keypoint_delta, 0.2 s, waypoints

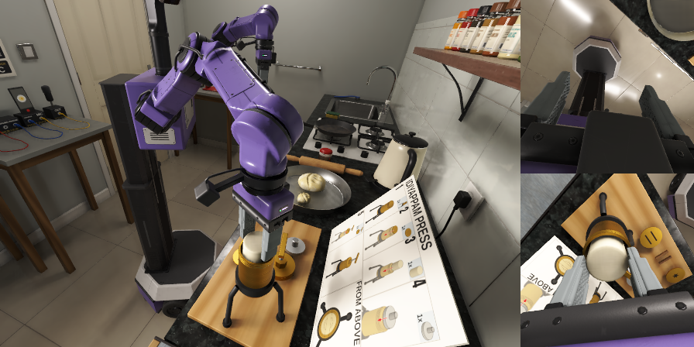R 16 322 296, 0 100 0, -63 0 78, 51. L 17 186 963, 0 100 0, 10 0 -99, 94. Camera 542, 3 52 85, 100 -6 0

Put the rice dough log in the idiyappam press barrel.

R500509501497500504502501497 L500500501500500499499500499
